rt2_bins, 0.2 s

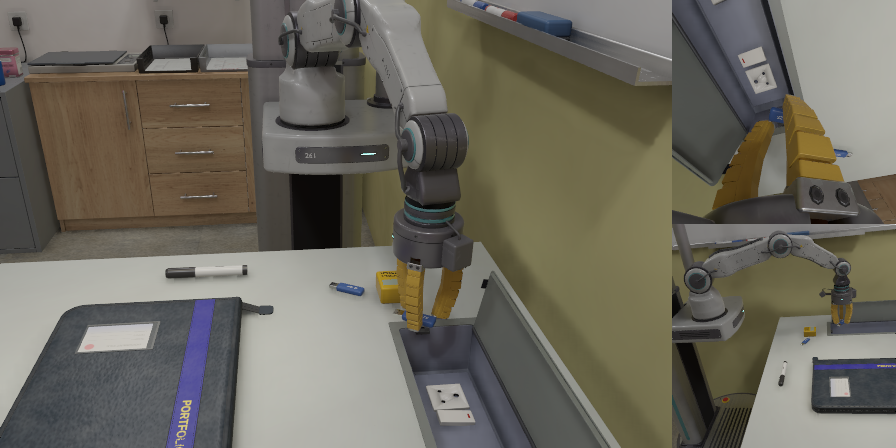R 613 113 806, -1 0 -100, -3 -100 0, 27. Camera 1303 -71 1275, -90 9 -43, 10 100 0

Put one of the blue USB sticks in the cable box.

0 123 144 111 128 129 184 199
